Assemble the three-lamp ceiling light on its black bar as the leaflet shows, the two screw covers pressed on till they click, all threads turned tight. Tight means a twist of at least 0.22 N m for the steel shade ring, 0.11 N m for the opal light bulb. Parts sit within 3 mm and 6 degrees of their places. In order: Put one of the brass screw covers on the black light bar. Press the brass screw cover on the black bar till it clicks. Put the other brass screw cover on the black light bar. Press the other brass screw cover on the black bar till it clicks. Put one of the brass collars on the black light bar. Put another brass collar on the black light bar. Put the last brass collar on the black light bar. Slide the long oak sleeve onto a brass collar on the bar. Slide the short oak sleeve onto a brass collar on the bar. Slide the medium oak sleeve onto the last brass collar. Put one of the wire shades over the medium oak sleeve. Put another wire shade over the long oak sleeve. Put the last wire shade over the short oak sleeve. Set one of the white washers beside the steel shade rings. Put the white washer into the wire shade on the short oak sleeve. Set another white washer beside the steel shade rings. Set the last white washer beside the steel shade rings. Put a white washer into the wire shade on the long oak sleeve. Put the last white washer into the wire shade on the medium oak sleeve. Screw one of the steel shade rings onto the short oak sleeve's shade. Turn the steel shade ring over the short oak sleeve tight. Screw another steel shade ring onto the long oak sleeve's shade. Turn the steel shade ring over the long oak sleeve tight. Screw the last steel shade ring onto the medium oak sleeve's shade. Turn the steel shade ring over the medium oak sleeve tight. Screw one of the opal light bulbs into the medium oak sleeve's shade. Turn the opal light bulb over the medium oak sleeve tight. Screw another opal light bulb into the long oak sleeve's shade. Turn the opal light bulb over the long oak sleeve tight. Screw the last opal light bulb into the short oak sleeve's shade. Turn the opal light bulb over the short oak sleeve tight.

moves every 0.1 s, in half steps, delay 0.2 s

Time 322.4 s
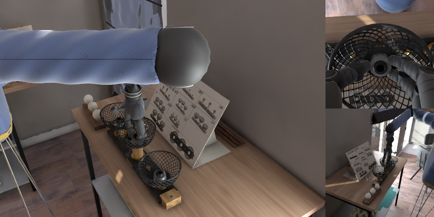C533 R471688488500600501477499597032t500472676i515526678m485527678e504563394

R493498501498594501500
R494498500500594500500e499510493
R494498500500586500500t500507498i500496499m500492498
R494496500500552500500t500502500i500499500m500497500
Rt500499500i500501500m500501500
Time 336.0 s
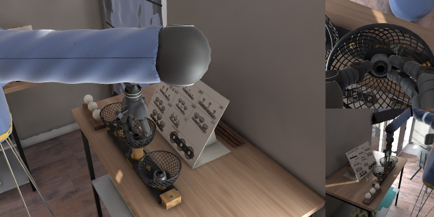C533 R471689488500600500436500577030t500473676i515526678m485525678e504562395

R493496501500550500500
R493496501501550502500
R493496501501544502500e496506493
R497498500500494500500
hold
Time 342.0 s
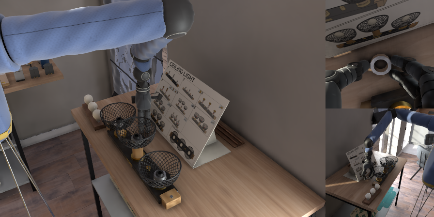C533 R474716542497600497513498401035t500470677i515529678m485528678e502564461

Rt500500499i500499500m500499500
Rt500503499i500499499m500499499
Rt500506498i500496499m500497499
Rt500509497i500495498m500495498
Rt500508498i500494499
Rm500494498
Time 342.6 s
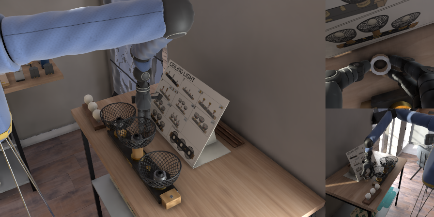C533 R474716542497600497513498401033t500472676i515528678m485527678e502564461

Rm500494499
Ri500494498
R498494501
R498478501500496500500
R500458503502486499500
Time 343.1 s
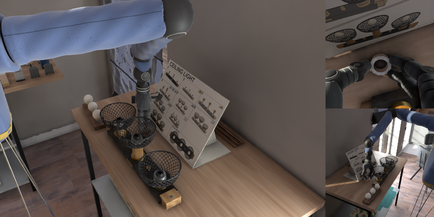C533 R474715542497600497513498401032t500472676i515527678m485526678e502564461

R503434503502462499500e495442497
R503414503500436500500e487414503
R502398506500420500500
R500392503502414499500
R493390495502412499500
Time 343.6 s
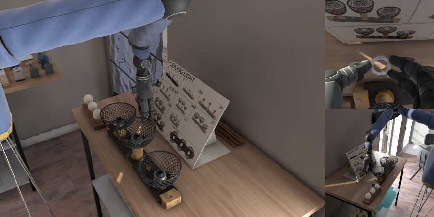C533 R475697543498600498554499416032t500472676i515527678m485526678e499546460

R478400484500412500500
R453422467500412500500e476416481
R430450452500412500500
R416480446500418500500
R413506445501426502500
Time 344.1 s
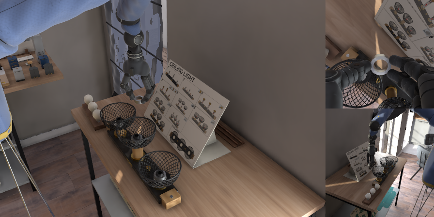C533 R464673534501600500600499493032t500472676i515527678m485526678e493521455

R425534453500456503500e504518507
R442556463498486501500
R463558479e525566508
R482548492e532578491
R495526497e521552487
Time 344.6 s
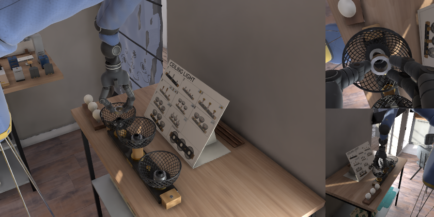C533 R449684525501600500598499521032t500472676i515527678m485526678e495527457

hold
hold
hold
hold
hold
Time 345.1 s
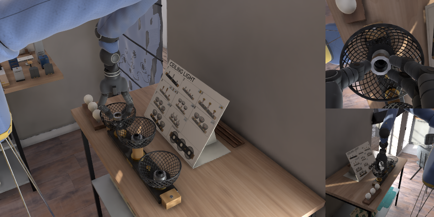C533 R448687524500600500598500521032t500472676i515527678m485526678e497533456

hold
R498500501
hold
hold
hold
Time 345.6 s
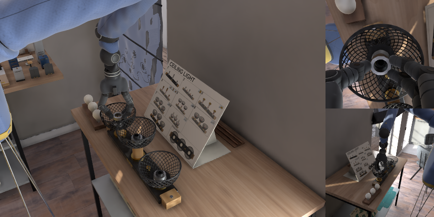C533 R449688524500600500598500521032t500472676i515527678m485526678e497533456

R498498501499500498500
R498500501497500497500
R498502501495500497500
R498502501
R498504501497500497500
R497506500
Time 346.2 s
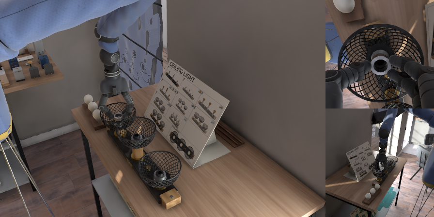C533 R449688524502600497598499521032t500472676i515527678m485526678e496533459

R497508500
R497508500
R498506501
R498506501
R497506500
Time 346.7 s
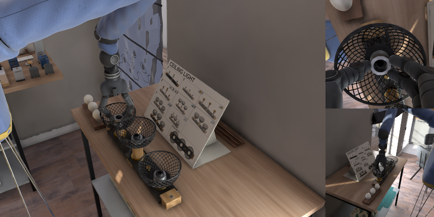C533 R449691524503600497598498521032t500472676i515527678m485526678e496535461

R497506500
R498506501
R498506501
R497498500
hold
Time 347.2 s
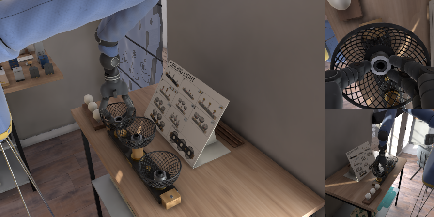C533 R449693524503600497598498521032t500472676i515527677m485526678e497537462

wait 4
Ri500495499m500496499
Rt500503499i500498499m500498499
Rt500499500i500501500m500501500
Rt500498500i500502500m500502500
Rt500497500i500503500m500503500
Rt500497500i500503500m500503500
hold
Ri500501500m500502500
Rm500502500
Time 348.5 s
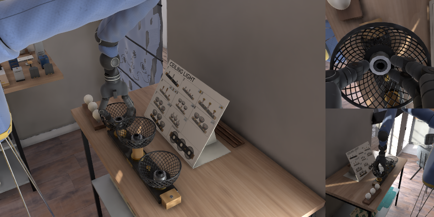C533 R449693524503600497598498521040t500468676i515531678m485529678e497537462

R498498501501500502500
R497498500503500503500
R497498500504500505500
R496498501505500503500
hold
hold
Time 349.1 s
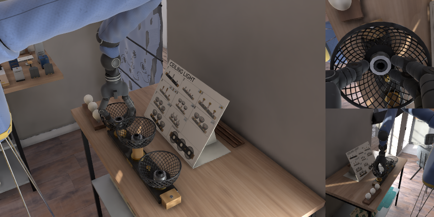C533 R449693524500600499598500521041t500467676i515531678m485531678e498538458

R496498501t500501500
Rt500505500i500496500m500495500
hold
Rt500505500
Rt500505500i500501500m500501500
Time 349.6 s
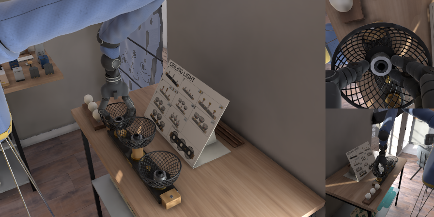C533 R449693524500600500598500521036t500471676i515529678m485529678e498538457

Rt500503499i500498499m500498499
Rt500506498i500495499m500495499
Rt500510497i500491498m500490498
Rm500491498
Rt500510497i500491498
Rm500492498
hold
Rt500511497
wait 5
R496498501500540500500
R496500501500578500500
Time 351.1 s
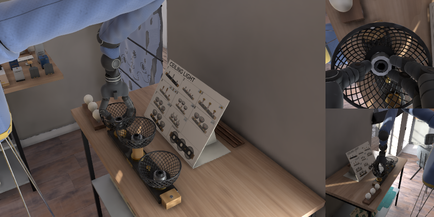C533 R449693524500600500598500521031t500473677i515528678m485527678e498538457

R496500501501592502500e510524484
R496500501500592500500
R496500501500592500500
R497500503500594500500e508526488
R498500501500594500500
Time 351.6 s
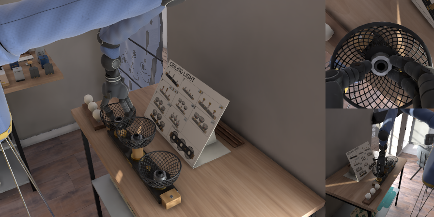C533 R449693525500600500581500442031t500473677i515528678m485526678e500543454

R497500500500594500500e510524484
R497500500500594500500
R497500500500596500500e506522489
R497500500500598500500
R497500500500596500500
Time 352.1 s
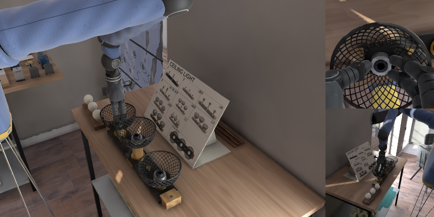C533 R449693525500600500514500401031t500473677i515527678m485526678e502549452

R499500498500596500500e507524486
R499500498500598500500
R497500497500596500500e505522488
R497500497500596500500
R497500497500596500500e505522488
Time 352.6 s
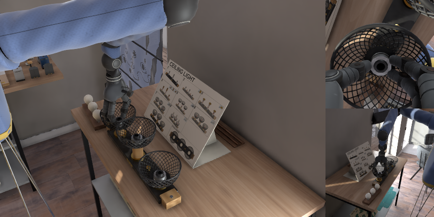C533 R449693525500600500423500437031t500473677i515527678m485526678e504554449

R497500497500596500500
R496500498500594500500e505522488
R495500497500592500500
R495500497500592500500e505518488
R495500497501592502500
